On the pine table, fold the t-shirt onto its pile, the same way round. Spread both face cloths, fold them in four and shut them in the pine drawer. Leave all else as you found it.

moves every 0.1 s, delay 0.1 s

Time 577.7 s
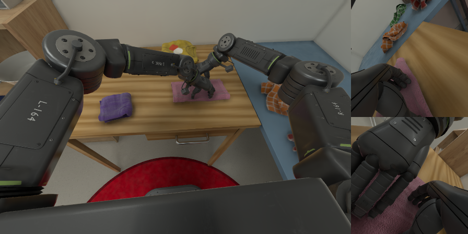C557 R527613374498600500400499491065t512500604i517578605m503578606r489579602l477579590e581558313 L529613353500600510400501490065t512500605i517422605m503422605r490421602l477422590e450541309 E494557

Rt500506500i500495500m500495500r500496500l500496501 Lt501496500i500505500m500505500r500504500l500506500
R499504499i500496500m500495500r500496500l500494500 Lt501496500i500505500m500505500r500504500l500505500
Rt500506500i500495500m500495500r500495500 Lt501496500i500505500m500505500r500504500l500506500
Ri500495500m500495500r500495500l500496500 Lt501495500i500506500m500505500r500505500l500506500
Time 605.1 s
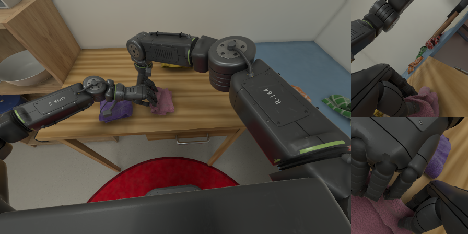C557 R475609356554584505416554492006t513526606i518545606m503544606r489541603l476542592e531547317 L478604335553584513416554497006t510475604i518457606m503457608r489460604l476460592e388570275 E494557

Rt500490499i500516499m501515499r500516499l501520499
Rt500488499i500515498m501513498r501508499l502511499
Rt499491499i500508499m500504499r501506499l502505499
Rt499496500i500502500
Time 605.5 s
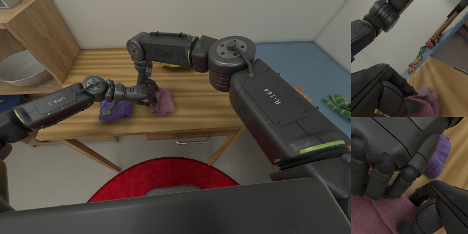C557 R475609356554584505416554492029t513518604i518560605m504560605r489558603l476562592e531547317 L478604334553584513416554497006t510475604i518457606m503457608r489460603l476460592e388570275 E494557

Rt500501501
Rt500507500r500498500l500497500
Rt501514498i500496499m500498499
Rt501518496i500493499m500496499r500497500l500497500
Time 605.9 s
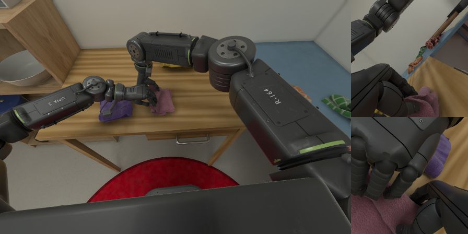C557 R475609356554584505416554492033t513516604i518562605m503562605r489561603l477563592e531547317 L478604334553584513416554497006t510475604i518457606m503457608r489460603l476460592e388570275 E494557

Rt501511498i500495499m500497499r500497500l500498500
Rt500503500i500498500l500498500
Rt500498501m500499500r500497500l500497500
Rt500496501i500501500l500497500
R500501499r500498500
